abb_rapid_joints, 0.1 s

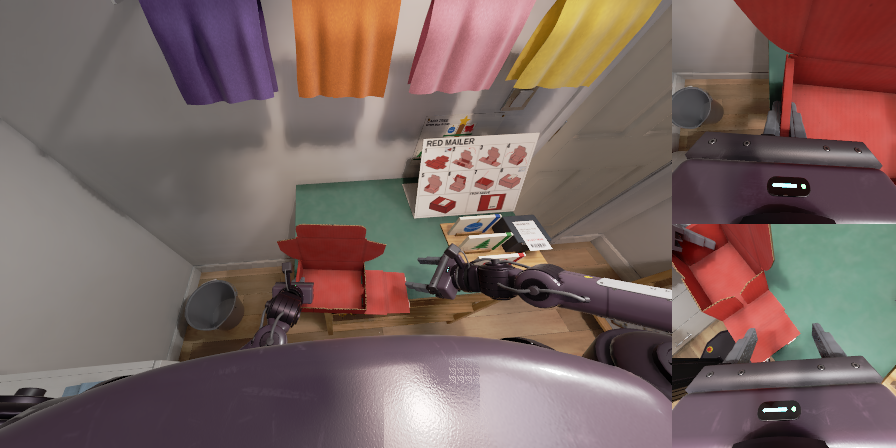R joints 62 93 -115 121 -7 2 50, 350 -264 962, 43 52 -74, 78 -63 1, 80. L joints -12 28 -51 108 34 -47 20, 387 91 872, 62 -6 -78, -10 -99 0, 9. Torso joints 888. Base. Head -5 56. Camera 121 -7 1587, 56 -5 -83, -9 -100 0
T_ROB_R: MoveAbsJ [61.8,92.8,-114.6,121.3,-7.0,2.3,49.9], vmax, fine, tool0;
T_ROB_R: g_MoveTo 79.6;
T_ROB_L: MoveAbsJ [-12.3,28.1,-50.8,107.7,33.6,-47.0,20.5], vmax, fine, tool0;
T_ROB_L: g_MoveTo 9.1;
Set_torso [888.3];
Set_base [0.0,0.0,0.0];
Set_head [-4.9,56.0];

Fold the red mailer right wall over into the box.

T_ROB_R: MoveAbsJ [57.9,92.4,-117.8,113.8,5.9,9.4,52.2], vmax, fine, tool0;
T_ROB_L: MoveAbsJ [-12.8,28.2,-50.6,107.2,33.3,-44.5,21.9], vmax, fine, tool0;
T_ROB_L: g_MoveTo 0.0;
